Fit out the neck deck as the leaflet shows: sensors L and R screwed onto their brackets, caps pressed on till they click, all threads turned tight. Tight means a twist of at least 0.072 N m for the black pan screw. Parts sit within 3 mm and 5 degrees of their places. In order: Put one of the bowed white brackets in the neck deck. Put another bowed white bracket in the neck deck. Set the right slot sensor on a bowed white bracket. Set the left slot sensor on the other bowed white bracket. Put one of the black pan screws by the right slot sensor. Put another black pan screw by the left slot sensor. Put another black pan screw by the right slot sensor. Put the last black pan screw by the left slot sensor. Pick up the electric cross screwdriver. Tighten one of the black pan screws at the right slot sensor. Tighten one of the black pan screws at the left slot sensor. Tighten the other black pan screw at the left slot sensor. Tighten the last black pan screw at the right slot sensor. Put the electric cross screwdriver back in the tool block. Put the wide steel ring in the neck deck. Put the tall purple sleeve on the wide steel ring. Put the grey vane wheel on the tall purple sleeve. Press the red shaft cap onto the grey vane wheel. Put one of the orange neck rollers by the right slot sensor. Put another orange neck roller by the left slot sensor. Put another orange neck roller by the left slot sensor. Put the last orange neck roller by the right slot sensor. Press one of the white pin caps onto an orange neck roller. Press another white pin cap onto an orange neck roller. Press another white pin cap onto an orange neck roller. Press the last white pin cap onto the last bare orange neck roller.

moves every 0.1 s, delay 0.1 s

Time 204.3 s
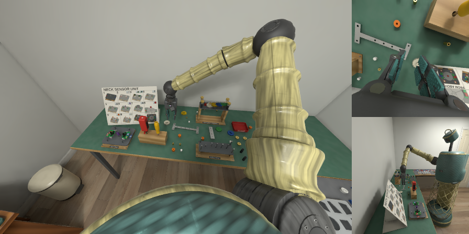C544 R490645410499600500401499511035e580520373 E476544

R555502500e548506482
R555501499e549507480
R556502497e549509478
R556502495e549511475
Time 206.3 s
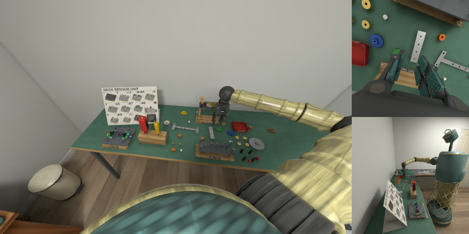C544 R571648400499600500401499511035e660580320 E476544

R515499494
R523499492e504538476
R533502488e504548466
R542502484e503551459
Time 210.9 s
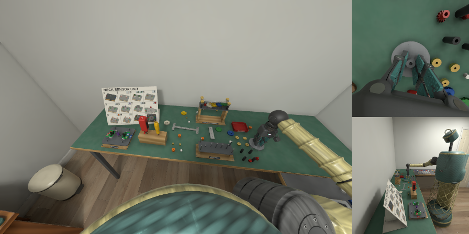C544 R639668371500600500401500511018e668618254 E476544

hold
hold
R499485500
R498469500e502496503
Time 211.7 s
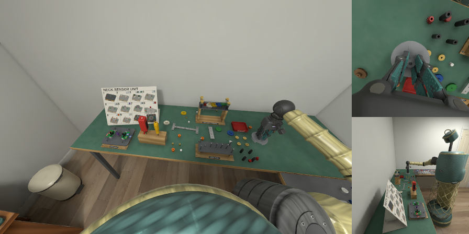C544 R635650373500600500401500511018e669611257 E476544

R452489526500498500500
R451495525500497501500
R450497524500497501500e498484545
R449497523500498500500
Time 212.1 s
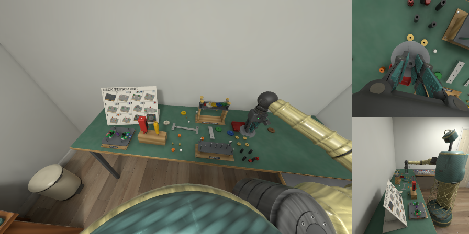C544 R615646383500600500400500507018e670603274 E476544

R449497523500498500500
R449497522501497501500
R448497520501497501500
R448497519
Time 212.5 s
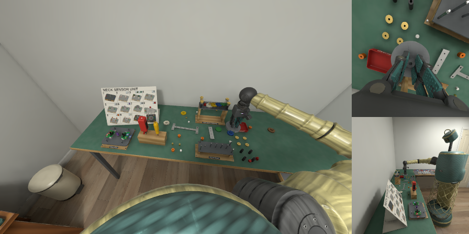C544 R594645392500600500400500504018e668593295 E476544

R447498518500498501500
R447498517500497501500
R447497516500497500500
R448497515501498500500
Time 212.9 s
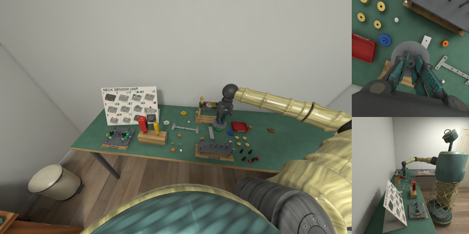C544 R571644400501600499400501500018e661578317 E476544

R447497514501498501500
R447497513500497501500
R448498512500497501500
R448499511500498501500
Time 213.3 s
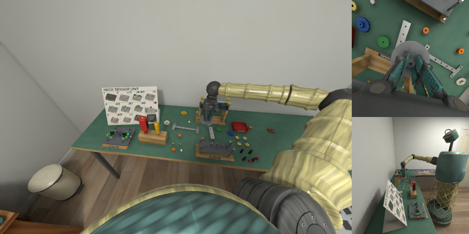C544 R550642406501600499400501496018e649563338 E476544

R447497510501498501500
R445496508501497501500
R444497506
R444497505500498500500
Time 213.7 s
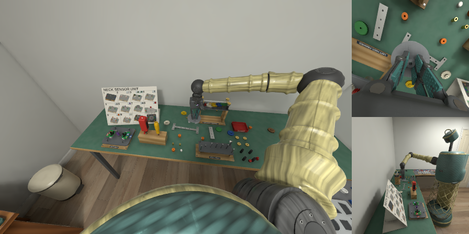C544 R527642409500600500400500493018e632551355 E476544

R445497503500497500500e454485530
R445497503501497501500e455489527
R445496501501498501500e456490524
R445496499500498501500e453491523
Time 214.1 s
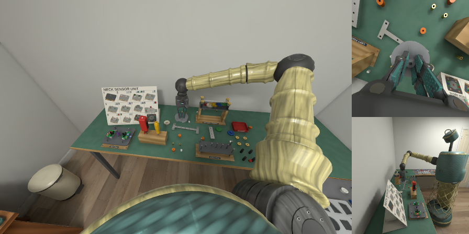C544 R503641410501600500401501489018e611544368 E476544

R445497498500497501500e452493521
R445497497e452493519
R445497495501498501500e451495517
R446497494500497500500e451497515
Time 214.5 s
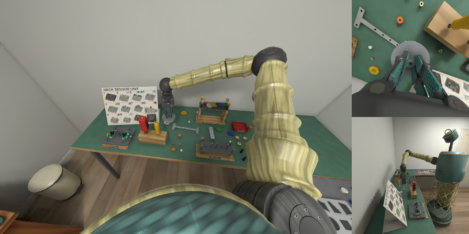C544 R480639409500600500401500486018e590540377 E476544

R446497492500497500500e453496512
R446497492500498501500e452496510
R446497490501498501500e451499509
R446497489501497501500e452499507
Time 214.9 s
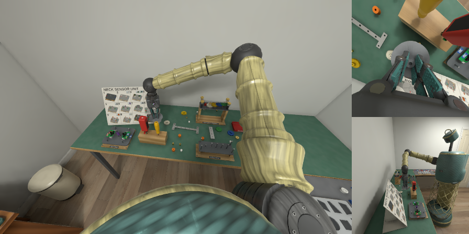C544 R456638406501600499402500482018e569538383 E476544

R447497488e451500505
R447497487500498500500e452501503
R448497485500497500500e452502501
R447497484500497501500e453501499
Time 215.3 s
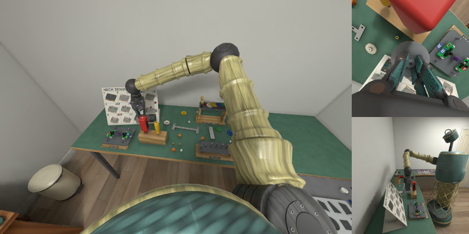C544 R434637400501600500402501478018e548539385 E476544

R448497483500498501500e453503498
R449497483501498500500e453503496
R451498482501497500500e455503494
R453498482e456502492
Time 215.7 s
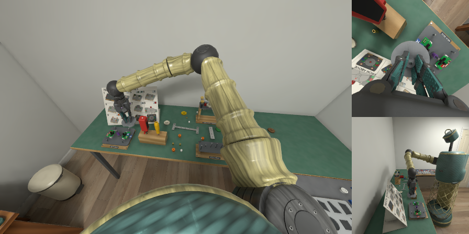C544 R411636393501600500403501475018e527540384 E476544

R459499484500498501500e463505493
R466503486
R475511489500499501500
R482518492
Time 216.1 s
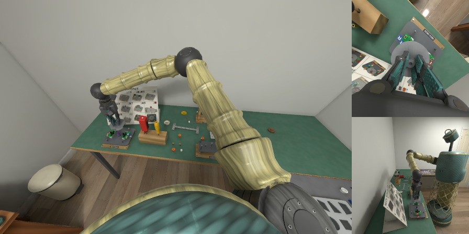C544 R395637386501600500404501472018e510541381 E476544

R489522495e487513499
R495521498500499500500e493514501
R499516499e497510501
R500509499e499506501
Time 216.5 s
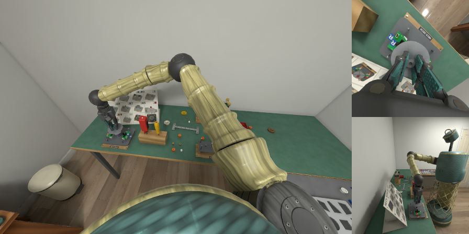C544 R391646384501600500404500471018e504547380 E476544

R500504499
R500502499
R500502500
hold
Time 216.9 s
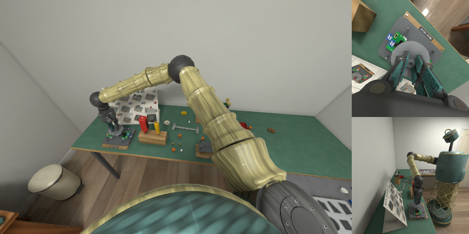C544 R391648384500600500404500471018e503548380 E476544

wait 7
R501500500
hold
hold
hold
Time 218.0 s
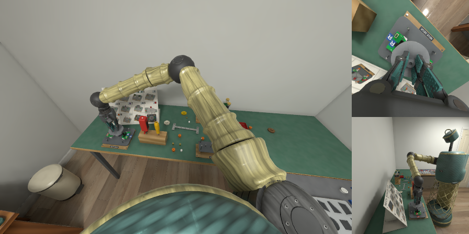C544 R391648384500600500404500471018e503549380 E476544

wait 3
R500500500
R499502500
R499503500
R499503500
R500503500
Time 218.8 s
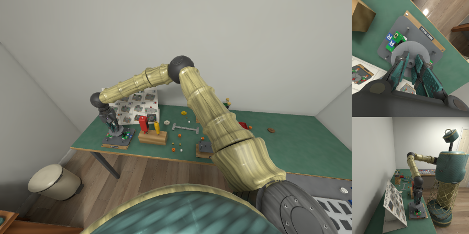C544 R391649385500600500404500471018e503549380 E476544

R500503500
R500503500
R500504500
R500503500
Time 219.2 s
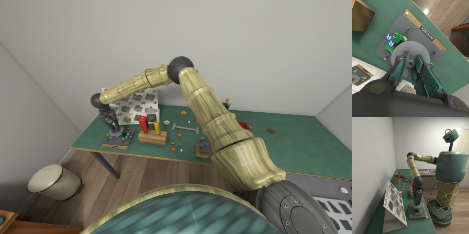C544 R391651385500600500404500471018e503550380 E476544

hold
hold
R500505500
R500511500
R500512500
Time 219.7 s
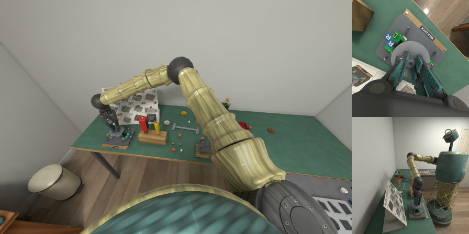C544 R391652385500600500404500471018e502550380 E476544

R500508500501501501500e500505501
R500504499e501504501
R500501500500500500500
R500501500
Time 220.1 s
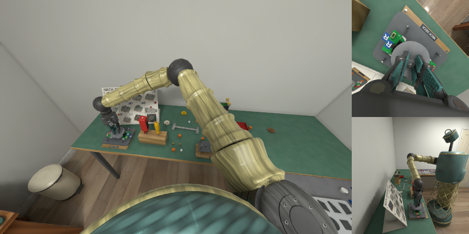C544 R391656385500600501404500472018e502552381 E476544

hold
R500500500
hold
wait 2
R500500500500500500511
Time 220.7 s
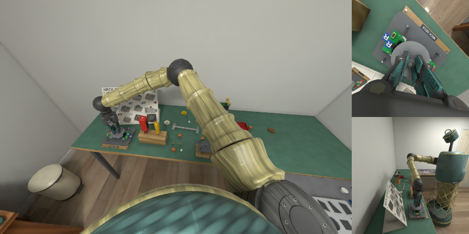C544 R391655385500600500404500472018e502552381 E476544

hold
hold
hold
R500499499
R500494499
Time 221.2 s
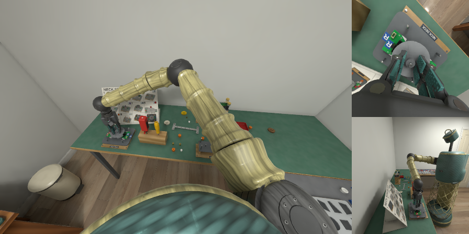C544 R391655385500600500404500472029e502552381 E476544

R500486500
R502471500e507483499
R505459500500501500500e513476499
R514453499500503500500e522472500
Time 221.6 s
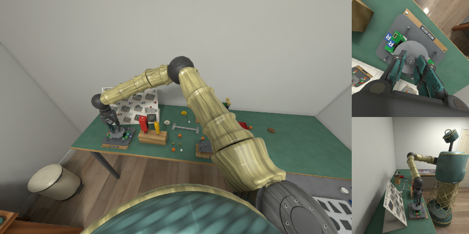C544 R391649385500600500404500472029e504548380 E476544

R525455499500506500500e531472502
R536460499500508500500e539470502
R543465498500509500500e544470501
R546468497499510499500e547474500
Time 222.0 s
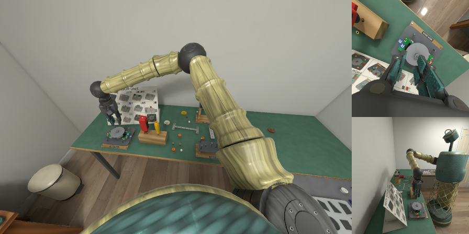C544 R401630384499600501402500479029e516536381 E476544

R547469497499511499500e548477499
R548472497499511499500e549478497
R550475497499511499500e550480495
R552480496500512499500e552484494
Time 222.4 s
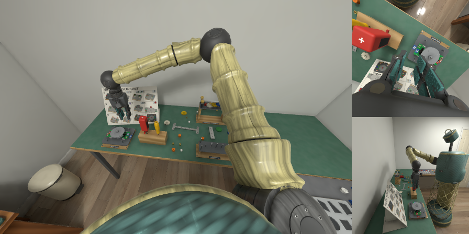C544 R421617383499600501400499494029e537525380 E476544

R554485495500512499500e553487493
R555491494499512499500e553491492
R555497494499512499500e553495491
R556503493499513499500e553499490
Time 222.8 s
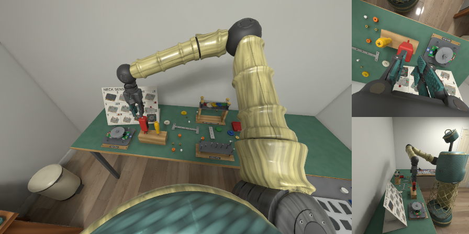C544 R444610382499600501401499512029e559519377 E476544

R556506493499513499500e553502489
R556508492500512499500e553504487
R555509492500512499500e552508486
R554510491500512499500e553510484
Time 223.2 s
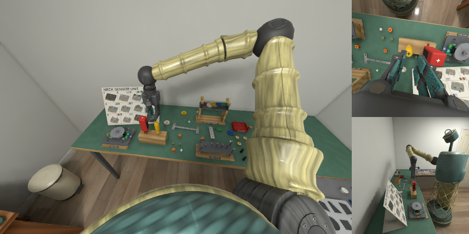C544 R467612379499600501404499529029e582519372 E476544

R554511491499513499500e553512482
R554512491499513499500e553515480
R555513490500512499500e554519477
R554513489500512499500e554523475
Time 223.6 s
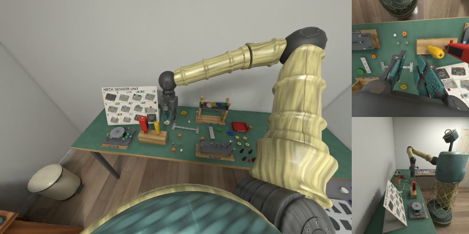C544 R490617375499600500411499546029e605525365 E476544

R554512488500512499500
R554512488499512499500
R553512488499512499500
R552512488500512499500e554544461
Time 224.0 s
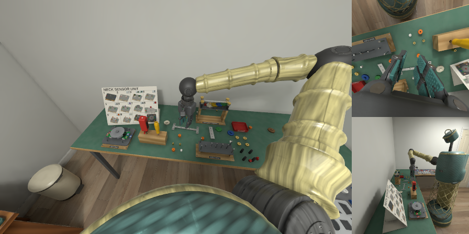C544 R513622371499600500421499561029e629536352 E476544

R551512487500512499500
R549512487500511499500
R546510488500511499500
R544510488499510499500
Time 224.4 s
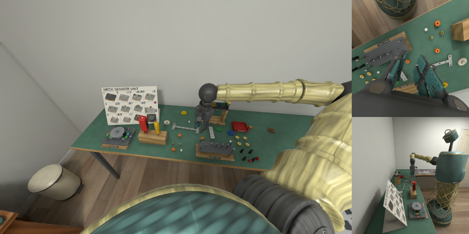C544 R535627366499600501432499574029e651557334 E476544

R543510488499510499500
R542511488500510499500e522555450
R545511487500510498500e520546445
R551511485500512498500e518548435
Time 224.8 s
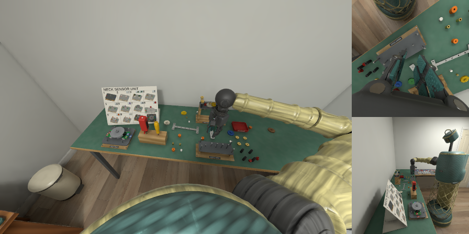C544 R553630362498600500444499583029e663583314 E476544

R553511483500512499500e513552430
R552511484500512499500
R552513484499512498500
R552512483499512498500
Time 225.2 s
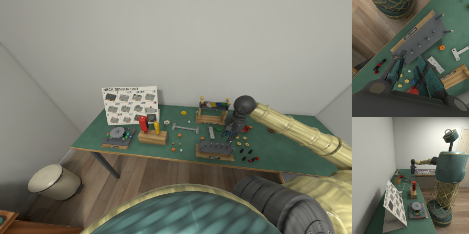C544 R575635356499600501459499591029e669605285 E476544

R552512482500512499500e494531436
R552512481500513499500e492528437
R549512482500512499500e490521444
R546512484500511498500e490514450
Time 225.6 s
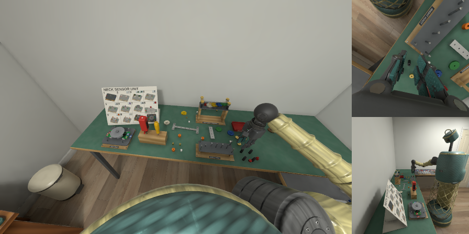C544 R597640348499600500476499597029e668619257 E476544

R539515485500509498500e495497456
R532519487500508499500e502477461
R524524491500506499500e507464469
R517529494500504499500e509459477
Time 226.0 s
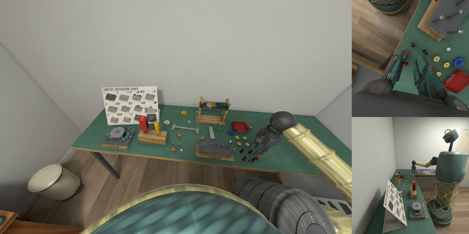C544 R614647342500600500490500599029e666619237 E476544

R509527496e506471487
R504520498
R500511499
R499505499
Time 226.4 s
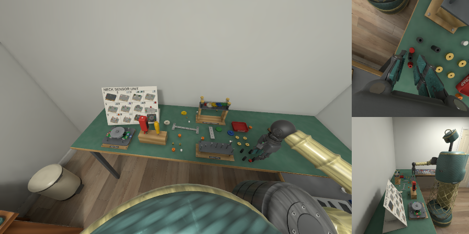C544 R619658341500600500493500600029e668607231 E476544

hold
R500500500
hold
hold
hold
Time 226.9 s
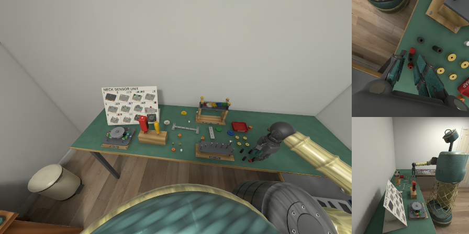C544 R619659341500600500493500600029e668607230 E476544

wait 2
R496508500
R494516500
R496521500
R498521499e499503500
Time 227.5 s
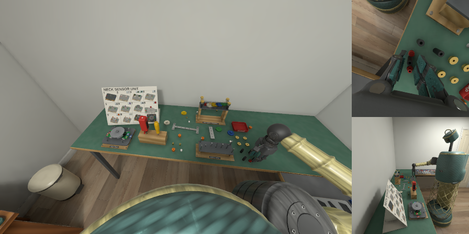C544 R618664341500600500493500600029e668607231 E476544

R499519499e498505500
R500515499
R500508500
hold
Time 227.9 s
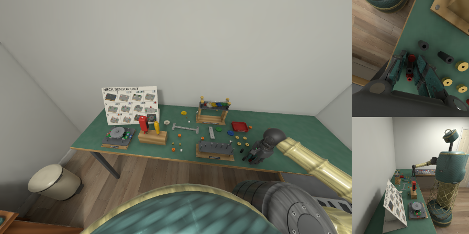C544 R618672341500600500493500600029e668608231 E476544

hold
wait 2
R499499500500500500471
hold
hold
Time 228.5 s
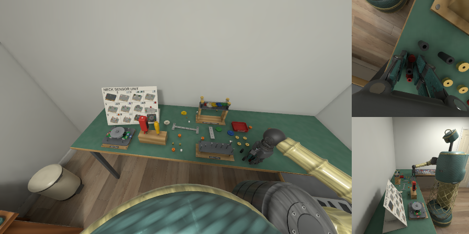C544 R617672341500600500493500600019e668608231 E476544

hold
hold
hold
R499493499
R499487499
